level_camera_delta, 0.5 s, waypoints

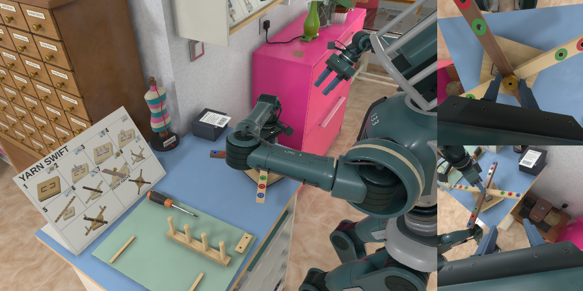R 346 671 1119, -62 77 -15, -24 0 97, 55. L 123 820 934, 0 100 -1, -79 0 -61, 37. Base. Camera 909, -4 64 77, 100 6 0

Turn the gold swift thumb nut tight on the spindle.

R500500500 L499500499500371500500 B500500500
